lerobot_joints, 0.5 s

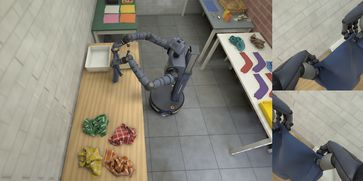R joints 109 8 -75 59 70 -65 36, 702 50 302, 29 18 -94, 89 32 33, 0, tips 17 45 121, 20 61 125, 4 60 125, -12 56 122, -28 57 109. L joints 115 44 -84 85 71 -70 46, 669 224 300, 33 -8 -94, -94 -1 -33, 1, tips 17 -45 122, 22 -61 126, 3 -60 126, -12 -58 120, -28 -56 110. Torso joints 508. Base. Camera 304 1188 1423, 8 -52 -85, -99 -14 -1
{"right_j1.pos": 108.8, "right_j2.pos": 8.1, "right_j3.pos": -75.0, "right_j4.pos": 58.8, "right_j5.pos": 69.6, "right_j6.pos": -64.8, "right_j7.pos": 35.8, "right_grip.pos": 0, "right_thumb_x.pos": 16.6, "right_thumb_y.pos": 45.4, "right_thumb_z.pos": 121.0, "right_index_x.pos": 19.8, "right_index_y.pos": 61.0, "right_index_z.pos": 125.3, "right_middle_x.pos": 3.9, "right_middle_y.pos": 60.1, "right_middle_z.pos": 124.6, "right_ring_x.pos": -12.4, "right_ring_y.pos": 56.0, "right_ring_z.pos": 122.2, "right_little_x.pos": -27.7, "right_little_y.pos": 57.3, "right_little_z.pos": 109.5, "left_j1.pos": 114.6, "left_j2.pos": 44.0, "left_j3.pos": -83.6, "left_j4.pos": 85.2, "left_j5.pos": 70.6, "left_j6.pos": -70.4, "left_j7.pos": 45.5, "left_grip.pos": 1, "left_thumb_x.pos": 17.4, "left_thumb_y.pos": -44.9, "left_thumb_z.pos": 121.6, "left_index_x.pos": 21.8, "left_index_y.pos": -61.3, "left_index_z.pos": 125.7, "left_middle_x.pos": 3.1, "left_middle_y.pos": -59.7, "left_middle_z.pos": 125.6, "left_ring_x.pos": -11.7, "left_ring_y.pos": -58.2, "left_ring_z.pos": 120.0, "left_little_x.pos": -27.6, "left_little_y.pos": -56.0, "left_little_z.pos": 109.6, "t1.pos": 508.4, "forward.pos": 0.0, "left.pos": 0.0, "turn_left.pos": 0.0}

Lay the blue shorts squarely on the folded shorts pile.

{"right_j1.pos": 108.3, "right_j2.pos": 15.3, "right_j3.pos": -74.5, "right_j4.pos": 59.0, "right_j5.pos": 71.8, "right_j6.pos": -61.2, "right_j7.pos": 28.4, "right_grip.pos": 0, "right_thumb_x.pos": 19.3, "right_thumb_y.pos": 69.3, "right_thumb_z.pos": 107.8, "right_index_x.pos": 19.7, "right_index_y.pos": 40.8, "right_index_z.pos": 117.1, "right_middle_x.pos": 4.3, "right_middle_y.pos": 51.2, "right_middle_z.pos": 120.6, "right_ring_x.pos": -12.1, "right_ring_y.pos": 55.6, "right_ring_z.pos": 121.3, "right_little_x.pos": -27.7, "right_little_y.pos": 56.3, "right_little_z.pos": 109.5, "left_j1.pos": 115.4, "left_j2.pos": 33.4, "left_j3.pos": -85.7, "left_j4.pos": 79.4, "left_j5.pos": 65.5, "left_j6.pos": -68.7, "left_j7.pos": 51.6, "left_grip.pos": 0, "left_thumb_x.pos": 19.5, "left_thumb_y.pos": -70.8, "left_thumb_z.pos": 107.3, "left_index_x.pos": 20.0, "left_index_y.pos": -39.6, "left_index_z.pos": 116.6, "left_middle_x.pos": 4.4, "left_middle_y.pos": -49.5, "left_middle_z.pos": 120.9, "left_ring_x.pos": -11.7, "left_ring_y.pos": -57.6, "left_ring_z.pos": 119.8, "left_little_x.pos": -27.6, "left_little_y.pos": -56.0, "left_little_z.pos": 109.6, "t1.pos": 508.3, "forward.pos": 0.0, "left.pos": 0.0, "turn_left.pos": 0.0}
